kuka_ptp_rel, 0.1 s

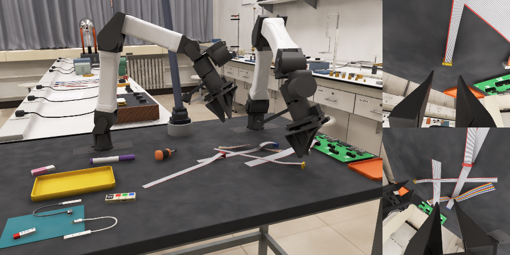R joints 69 10 101 37 101 -57, 275 68 125, 37 42 -83, -73 -42 -54, 26. L joints 15 18 100 43 111 44, 446 229 49, 37 27 -89, -54 84 3, 42. Camera 1153 -334 390, -91 30 -29, 32 95 -3

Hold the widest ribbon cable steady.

R: PTP_REL {A1 -0.06, A2 -0.28, A3 0.21, A4 0.35, A5 -0.11, A6 0.06}
R: GRIP(26.7)
L: PTP_REL {A1 0.18, A2 0.06, A3 0.43, A4 -0.32, A5 0.51, A6 1.23}
